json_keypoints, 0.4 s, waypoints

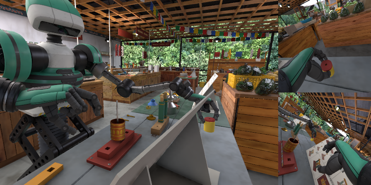R 461 -241 196, 37 45 -81, 52 62 59, 56, tips 15 12 124, 24 82 125, 6 83 125, -10 40 66, -21 39 60. L 760 220 92, 35 -24 -91, -86 -46 -21, 38, tips 15 -18 124, 24 -72 125, 6 -70 125, -10 -42 57, -22 -41 52. Base. Camera 730 -495 336, -41 89 -19, 91 42 1
{"right": {"points": [416.5, -295.1, 293.4, 441.2, -264.2, 173.9, 480.9, -217.2, 218.5], "thumb": [15.1, 11.5, 124.2], "index": [23.7, 82.4, 125.4], "middle": [6.0, 82.6, 125.1], "ring": [-9.6, 40.4, 66.2], "little": [-21.4, 39.2, 59.6]}, "left": {"points": [718.2, 248.8, 200.2, 735.0, 206.5, 85.5, 784.9, 232.9, 97.6], "thumb": [14.6, -18.3, 124.5], "index": [24.0, -71.8, 125.4], "middle": [5.8, -70.3, 125.1], "ring": [-9.7, -41.5, 56.8], "little": [-21.7, -40.9, 51.6]}, "base": [0.0, 0.0, 0.000]}

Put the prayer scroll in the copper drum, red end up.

{"right": {"points": [415.5, -295.1, 294.0, 440.2, -264.4, 174.3, 480.1, -217.1, 219.2], "thumb": [15.3, 11.5, 124.4], "index": [23.9, 82.0, 125.6], "middle": [6.0, 81.9, 125.1], "ring": [-9.8, 39.7, 66.2], "little": [-21.2, 39.2, 60.1]}, "left": {"points": [659.1, 203.5, 246.3, 671.3, 160.8, 132.8, 712.5, 171.0, 141.6], "thumb": [15.6, -31.9, 122.0], "index": [23.0, -64.9, 124.4], "middle": [5.8, -64.8, 123.7], "ring": [-10.6, -43.7, 55.4], "little": [-21.4, -41.2, 50.9]}, "base": [0.0, -0.2, 0.000]}
